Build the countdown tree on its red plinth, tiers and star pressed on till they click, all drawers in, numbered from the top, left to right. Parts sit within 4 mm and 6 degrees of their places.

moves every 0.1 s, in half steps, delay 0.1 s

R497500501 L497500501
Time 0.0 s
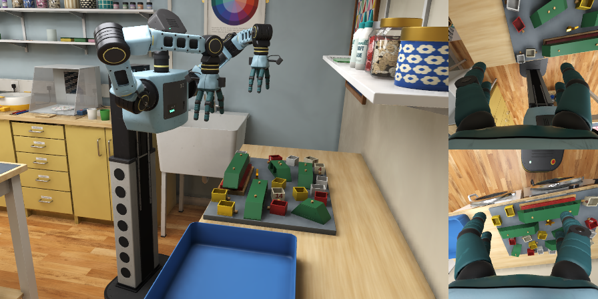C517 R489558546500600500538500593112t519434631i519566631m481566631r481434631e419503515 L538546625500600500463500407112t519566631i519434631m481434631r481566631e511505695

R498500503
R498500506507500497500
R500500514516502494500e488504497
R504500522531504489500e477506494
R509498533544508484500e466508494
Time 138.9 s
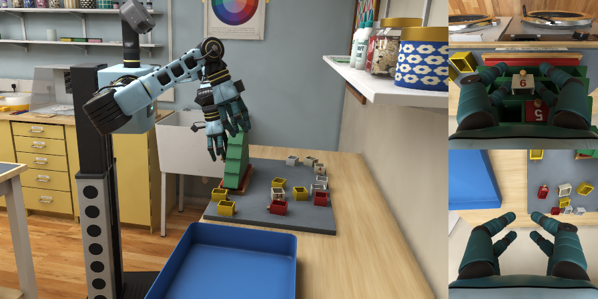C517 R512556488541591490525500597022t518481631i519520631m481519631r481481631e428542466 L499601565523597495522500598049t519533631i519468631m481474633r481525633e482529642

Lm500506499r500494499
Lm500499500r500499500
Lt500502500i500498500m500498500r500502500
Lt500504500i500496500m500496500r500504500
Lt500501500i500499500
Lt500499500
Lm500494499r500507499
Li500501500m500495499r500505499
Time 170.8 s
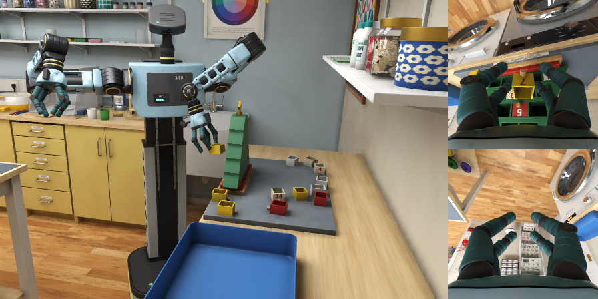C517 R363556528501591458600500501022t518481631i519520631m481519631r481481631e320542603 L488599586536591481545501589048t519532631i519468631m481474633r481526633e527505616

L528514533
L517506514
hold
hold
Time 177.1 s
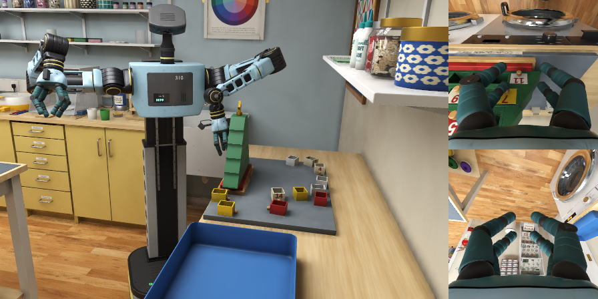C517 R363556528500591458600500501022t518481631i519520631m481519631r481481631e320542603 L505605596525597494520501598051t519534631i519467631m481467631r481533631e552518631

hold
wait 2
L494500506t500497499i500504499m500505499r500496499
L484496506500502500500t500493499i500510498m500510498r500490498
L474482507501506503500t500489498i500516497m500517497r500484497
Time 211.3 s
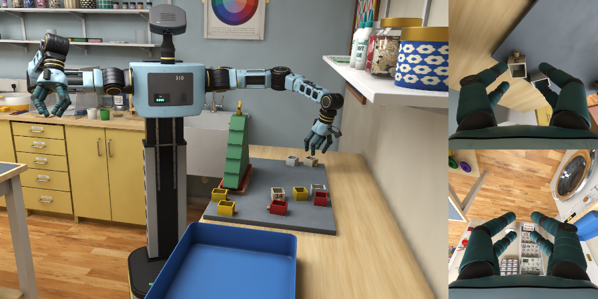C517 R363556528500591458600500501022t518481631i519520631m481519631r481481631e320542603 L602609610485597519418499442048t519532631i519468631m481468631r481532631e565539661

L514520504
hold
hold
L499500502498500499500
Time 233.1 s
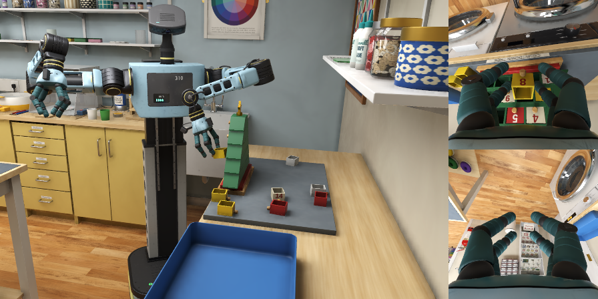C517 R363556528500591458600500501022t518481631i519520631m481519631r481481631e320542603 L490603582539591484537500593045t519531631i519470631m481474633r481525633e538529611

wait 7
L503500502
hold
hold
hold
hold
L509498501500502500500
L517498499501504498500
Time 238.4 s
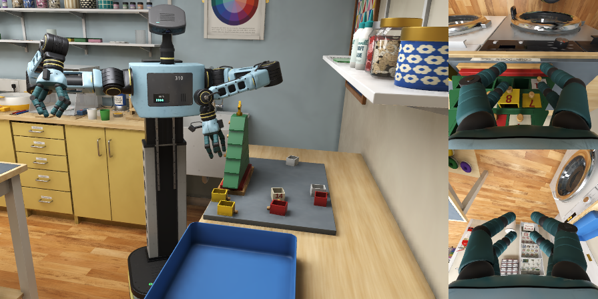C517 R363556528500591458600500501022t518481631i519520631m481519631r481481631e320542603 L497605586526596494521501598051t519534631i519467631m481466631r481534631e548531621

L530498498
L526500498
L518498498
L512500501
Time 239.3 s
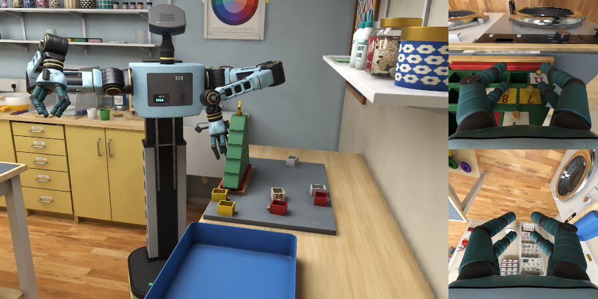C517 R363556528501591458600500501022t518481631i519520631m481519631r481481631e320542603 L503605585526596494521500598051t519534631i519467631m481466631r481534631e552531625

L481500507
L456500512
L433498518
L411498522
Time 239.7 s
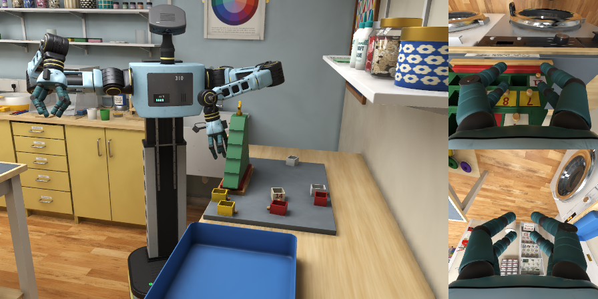C517 R363556528500591458600500501022t518481631i519520631m481519631r481481631e320542603 L499606586527596494521501598051t519534631i519467631m481467631r481534631e550531623

L402498524
L416500521500500500500
L436500517
L463500512
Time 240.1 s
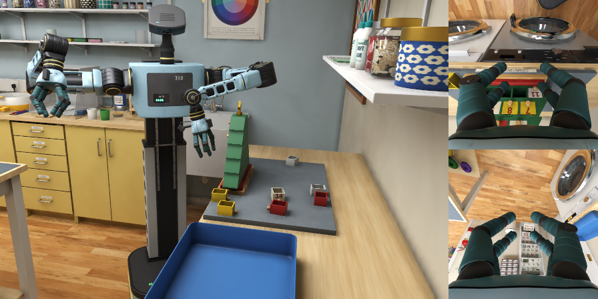C517 R363556528500591458600500501022t518481631i519520631m481519631r481481631e320542603 L484605589527596494521500598051t519534631i519467631m481467631r481534631e541531613

L483500508
hold
hold
hold
B499500501
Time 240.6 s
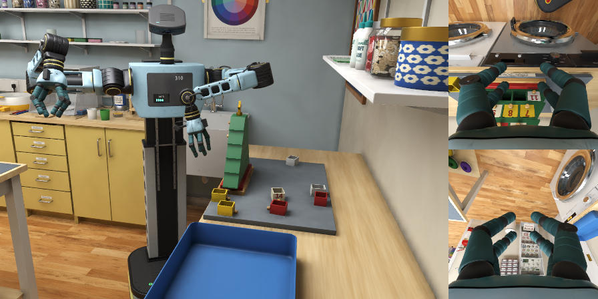C517 R363556528500591458600500501022t518481631i519520631m481519631r481481631e320542603 L481605590527596494521500598051t519534631i519467631m481467631r481534631e538532610

B495500510
B486499527
B477497546
B471496558
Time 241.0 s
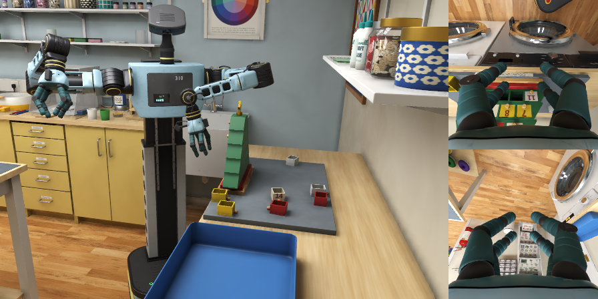C517 R366557527502591458600500504022t518481631i519520631m481519631r481481631e321542602 L482606593527596495517500598051t519534631i519467631m481467631r481534631e538532616

B468496563
B469497560
B474498551
B483498534
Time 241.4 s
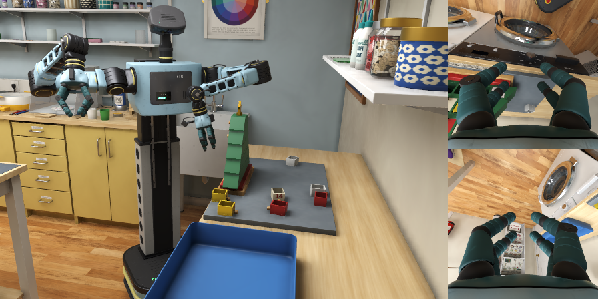C517 R384556530509591459598500521022t518481631i519520631m481519631r481481631e327542595 L487605614527596499501501600051t519534631i519467631m481467631r481534631e539532645

B493499515
hold
hold
hold
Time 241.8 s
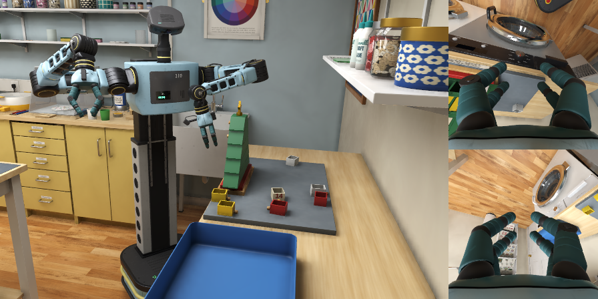C517 R391556531511591460596500527022t518481631i519520631m481519631r481481631e330542592 L489605621527596501494500600051t519534631i519467631m481467631r481534631e538532656

hold
hold
hold
hold
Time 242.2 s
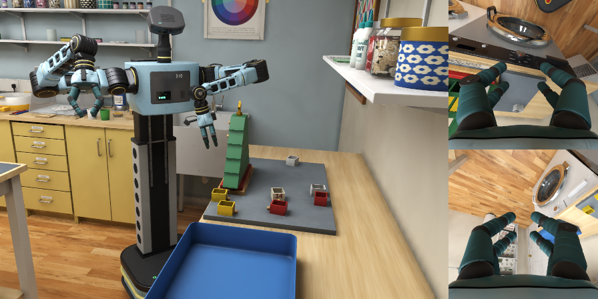C517 R391556531511591460596500527022t518481631i519520631m481519631r481481631e330542592 L489605621527596501495500600051t519534631i519467631m481467631r481534631e538532655

L503500502500502500500t500499500i500501500m500501500r500499500
L515500503500510500500t500497500i500504500m500504500r500496500
L532500507500522500500t500493499i500511498m500511498r500489498
L564500509500542500500t500499500i500501500m500500499r500499500
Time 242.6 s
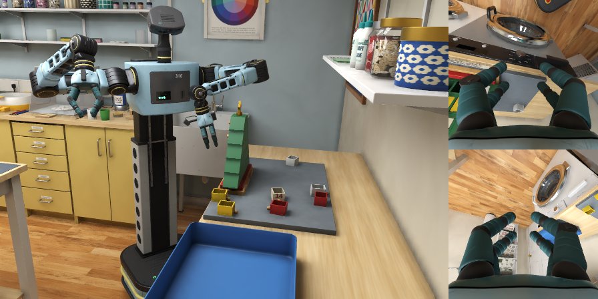C517 R391557530511591460596500527022t518481631i519520631m481519631r481481631e330542592 L489605621527596501496500600049t519533631i519467631m481468631r481533631e539532656

L596502511498562499500i500498500m500498500
L626502512499582497500
L644502515499596497500
L656502515498604496500e546512690
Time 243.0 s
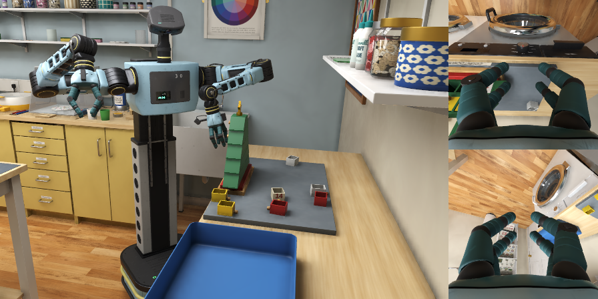C517 R391556530511591460596500527022t518481631i519520631m481519631r481481631e330542592 L502606622526596492525501597046t519531631i519469631m481469631r481531631e547532670

L659502517498606496500m500499500
L660502516498608496500
L662504517498608496500
L664504513498608496500
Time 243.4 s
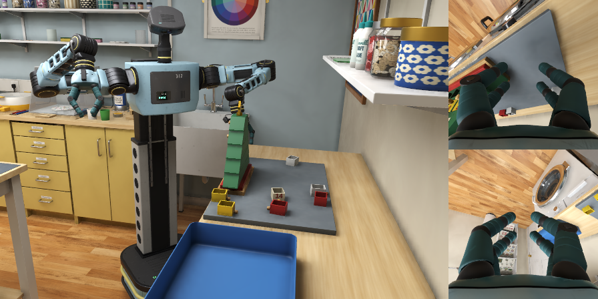C517 R391556531511591460596500527022t518481631i519520631m481519631r481481631e330543592 L527606623518596478574501567047t519531631i519468631m481468631r481532631e553535700

L666504515495608497500
L667502513495608497500
L664502513494606498500
L658504512494604498500
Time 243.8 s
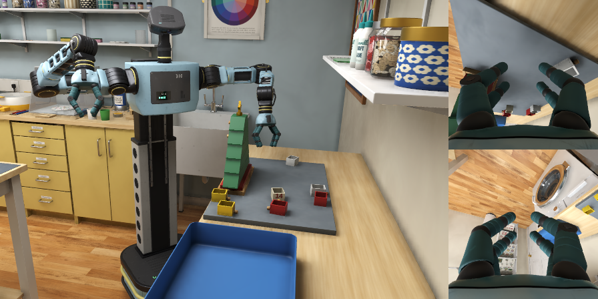C517 R391556531511591460596500527022t518481631i519520631m481519631r481481631e330542592 L553607625503595470599501513047t519532631i519468631m481468631r481532631e551541717

L648508510496598499500
L621516506497582498500e514492428
L592522503497562498500e511496433
L555524503497538498500e507498450
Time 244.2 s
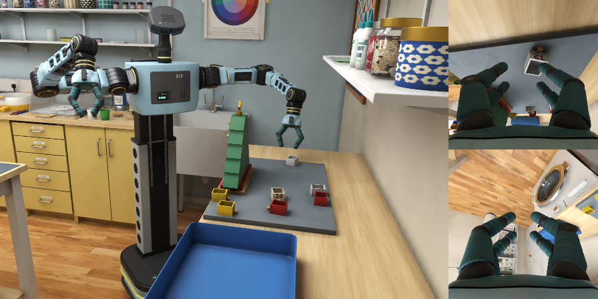C517 R391556531511591460596500527022t518481631i519520631m481519631r481481631e330542592 L577609627485595471591502460047t519532631i519468631m481468631r481532631e552540710

L528520502e504502469
L509514501499508497500
hold
hold
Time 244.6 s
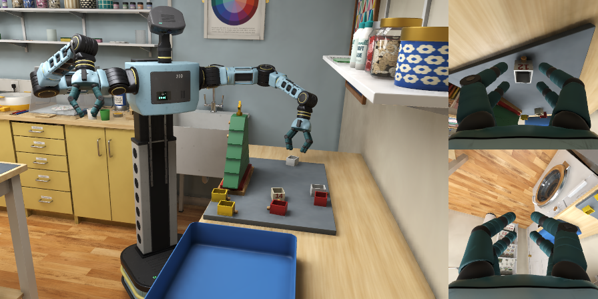C517 R391556531511591460596500527022t518481631i519520631m481519631r481481631e330543592 L584612627481594473583501445047t519532631i519468631m481468631r481532631e553540704

hold
hold
L499498502
hold
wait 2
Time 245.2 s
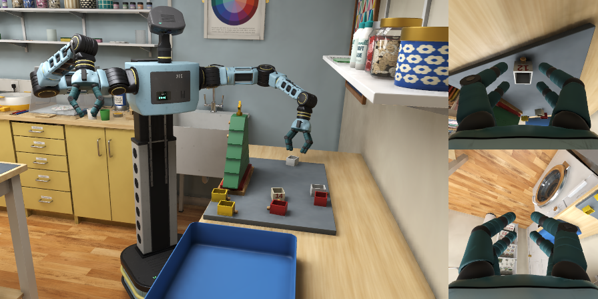C517 R391556531511591460596500527022t518481631i519520631m481519631r481481631e330543592 L584613627482595473583500444047t519532631i519468631m481468631r481532631e553540704

hold
L497498501
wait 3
L497506501505500496500
L497516501510500492500
L496530499514500490500
L496542499514500490500
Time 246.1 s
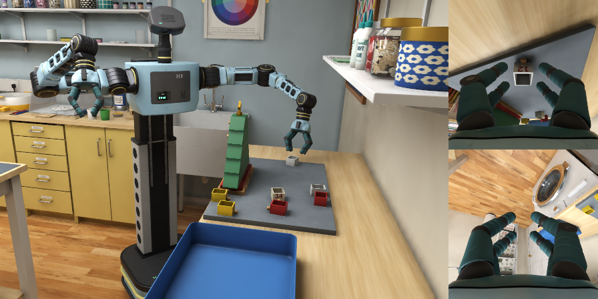C517 R391556531511591460596500527022t518481631i519520631m481519631r481481631e330543592 L584614627484596476583500444047t519532631i519468631m481468631r481532631e553540703

L497542501
L499536502
L499522502
L499510502
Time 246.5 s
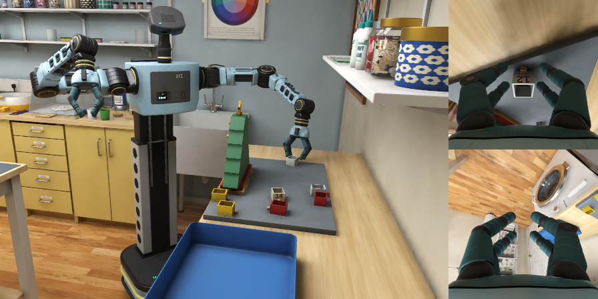C517 R391556530511591460596500527022t518481631i519520631m481519631r481481631e330543592 L583621627487597481583500444047t519532631i519468631m481468631r481532631e553541700

hold
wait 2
Lm500512500r500488500
hold
Lm500511500
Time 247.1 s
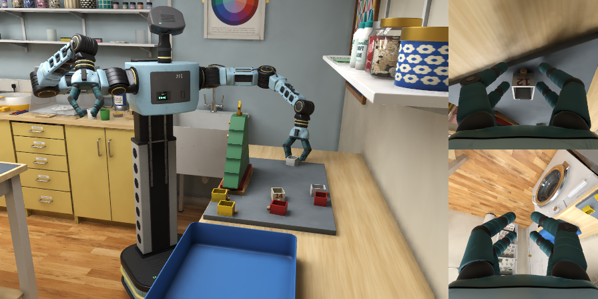C517 R391556531511591460596500527022t518481631i519520631m481519631r481481631e330543592 L583622627487597481583500444047t519532631i519468631m481469631r481530631e553542699

Lm500510499r500490499
Lm500514498r500487498
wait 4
L499492502
L499480502
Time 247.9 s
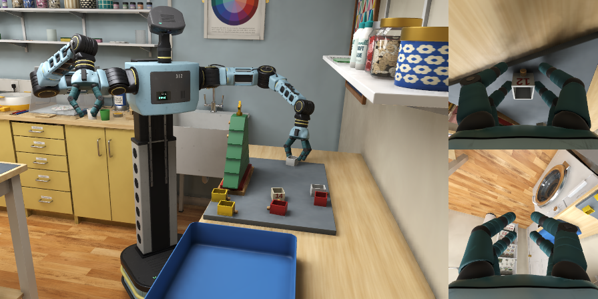C517 R391556531511591460596500527022t518481631i519520631m481519631r481481631e330543592 L583621627487597481583500444047t519532631i519468631m481474633r481526633e553542699

L494458501
L487442501500496500500
L464432500499486502500
L436432498499474502500
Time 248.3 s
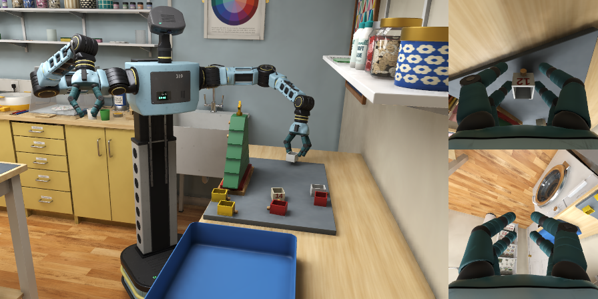C517 R391556531511591460596500527022t518481631i519520631m481519631r481481631e330543592 L583615627488597481584500445047t519532631i519468631m481475633r481526633e553541701

L400440495498460503500e492482552
L372450494496448502500
L351460492496438502500
L340466492493434503500
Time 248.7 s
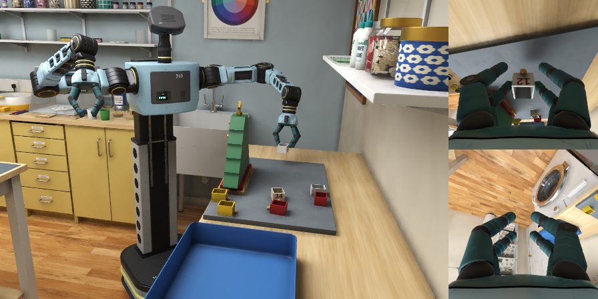C517 R391556531511591460596500527022t518481631i519520631m481519631r481481631e330542592 L567606626492597477594499465047t519532631i519468631m481475633r481526633e552538710

L335468488493432503500
L333470487493434503500
L334474483493432503500e506470458
L335478481493432503500
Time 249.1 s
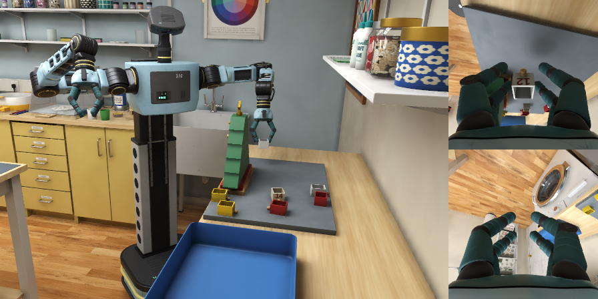C517 R391556531511591460596500527022t518481631i519520631m481519631r481481631e330542592 L542601623502596473600499502047t519532631i519468631m481475633r481526633e551538714

L335484477493432503500
L335490469493432500500
L341502457493430500500
L349516442491428499500e450452284
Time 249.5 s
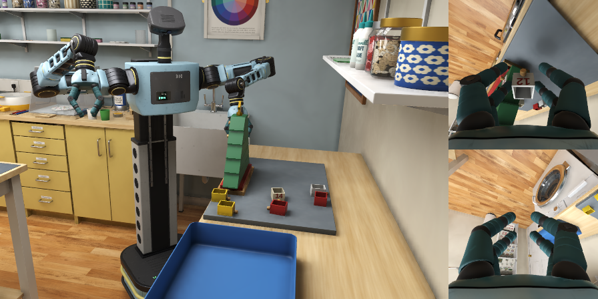C517 R391556531511591460596500527022t518481631i519520631m481519631r481481631e330543592 L516598619513595472592499539047t519532631i519468631m481475633r481526633e552530699

L363532425491428496500
L378544409489428495500
L402558394490428493500
L427564389488430492500
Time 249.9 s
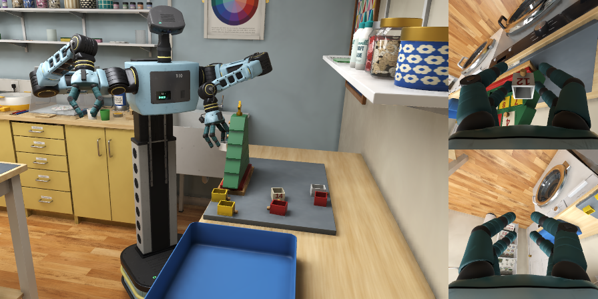C517 R391556530511591460596500527022t518481631i519520631m481519631r481481631e330542592 L496603606527593476569498572047t519532631i519468631m481475633r481526633e542524664

L459562396490440493500
L485554415492452494500
L503536442493468496500e454532457
L513522466e474516478
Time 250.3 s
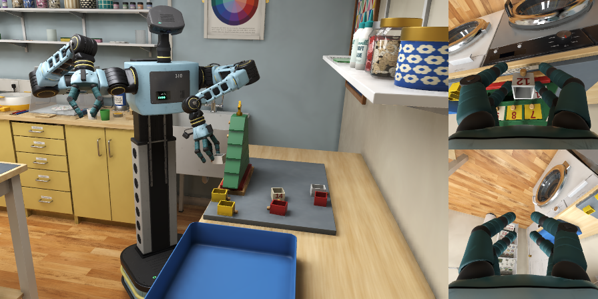C517 R391557530511591460596500527022t518481631i519520631m481519631r481481631e330542592 L490612590538591484542499591047t519532631i519468631m481475633r481526633e526532643

hold
hold
hold
hold
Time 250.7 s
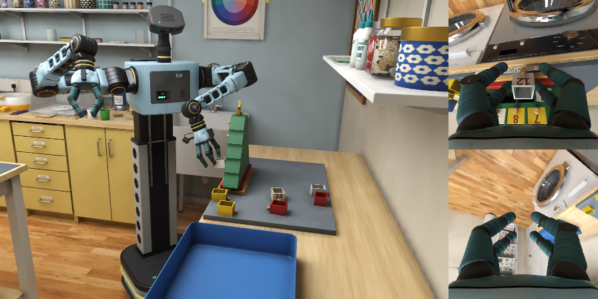C517 R391556531511591460596500527022t518481631i519520631m481519631r481481631e330542592 L491614587540591485537500593047t519532631i519468631m481475633r481526633e523534641

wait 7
L502498504
hold
hold
hold
L511498502
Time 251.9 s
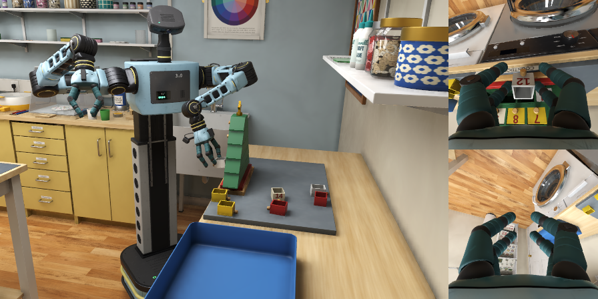C517 R391556530511591460596500527022t518481631i519520631m481519631r481481631e330542592 L491614587539591484537500593047t519532631i519468631m481475633r481526633e524534641

L521498502498500499500
L526498501
L524498499
L520498499
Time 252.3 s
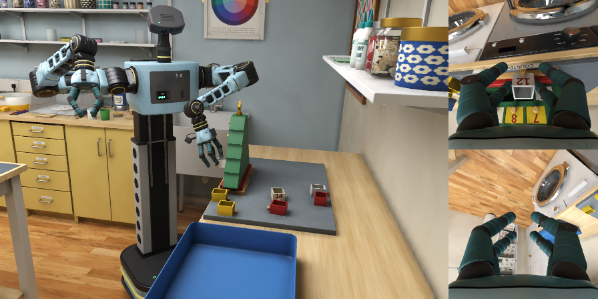C517 R391556530511591460596500527022t518481631i519520631m481519631r481481631e330542592 L494614587540590484537500593047t519532631i519468631m481475633r481526633e525534642

L516498498
L512502503
L510506507
L510504507501498503500
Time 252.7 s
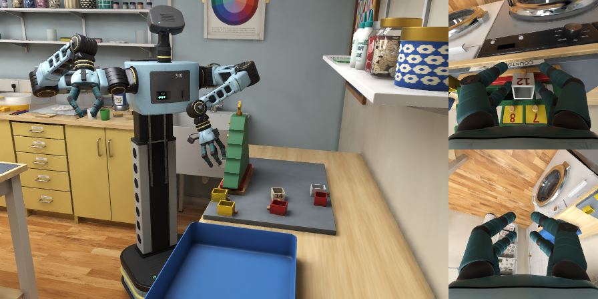C517 R391556530511591460596500527022t518481631i519520631m481519631r481481631e330542592 L497614586540590484537500593047t519532631i519468631m481475633r481526633e526534643

L512498501503494507500
L514490493504488515500
L519486489507482522500
L523484487508480524500
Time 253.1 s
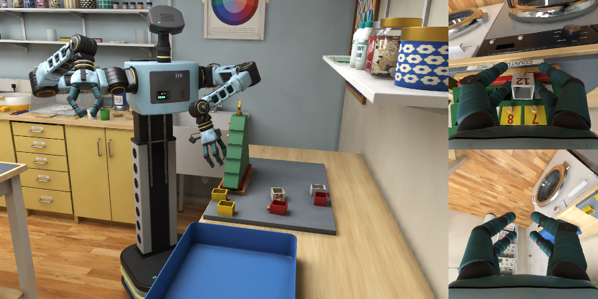C517 R391556530511591460596500527022t518481631i519520631m481519631r481481631e330542592 L498614586536592487534500594047t519532631i519468631m481474633r481525633e528534644

L528486487506480523500
L529488488504484519500
L530492491503488514500
L521494494501492510500
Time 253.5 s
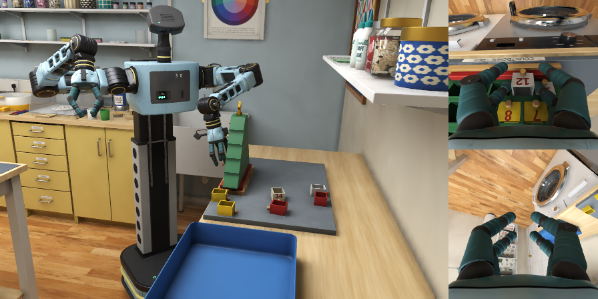C517 R391556530511591460596500527022t518481631i519520631m481519631r481481631e330542592 L502612583526596493524501597047t519532631i519468631m481474633r481525633e531536646

L513498499501496506500
hold
hold
hold
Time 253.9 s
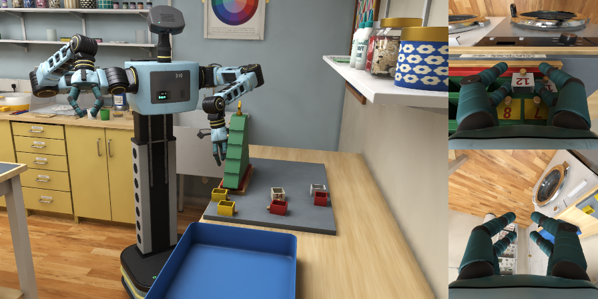C517 R391556530511591460596500527022t518481631i519520631m481519631r481481631e330542592 L504612583523597494522501598047t519532631i519468631m481474633r481525633e532536647

hold
Lm500507499r500494499
L501498503m500501500r500500499
Lt500502500i500498500m500498500r500502500
Lt500505500i500495500m500496500r500504500
Lt500502500i500498500
Lt500499500i500501500
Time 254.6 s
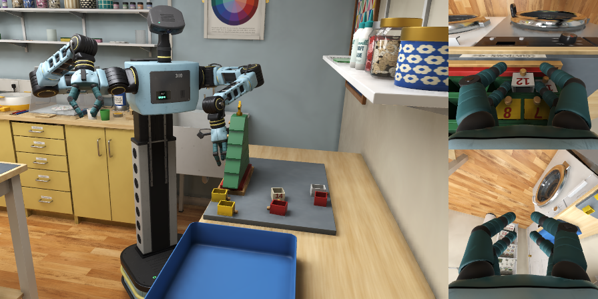C517 R391556530511591460596500527022t518481631i519520631m481519631r481481631e330542592 L504612583523597494522501598052t519534631i519466631m481471633r481528633e532536647

Lt500498500i500502500m500493499r500507499
Lm500495498r500505498
Lm500497498
Lr500501499
L495500504
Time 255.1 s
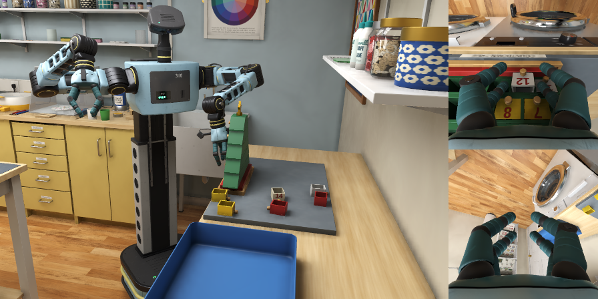C517 R391556530511591460596500527022t518481631i519520631m481519631r481481631e330542592 L504612582523597494522501598050t519533631i519467631m481466631r481534631e532536647

L484500506m500501500r500499500
L471500512
L458504520
L459512533498500499500e493494496
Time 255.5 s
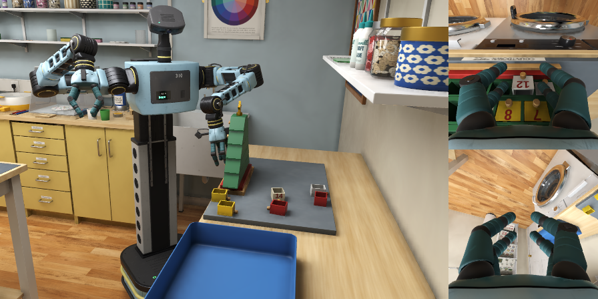C517 R391556530511591460596500527022t518481631i519520631m481519631r481481631e330542592 L501612583523597494522501598050t519533631i519467631m481467631r481533631e531536647

L471522548499498497500
L490526551
L507524543
L522516529501500498500
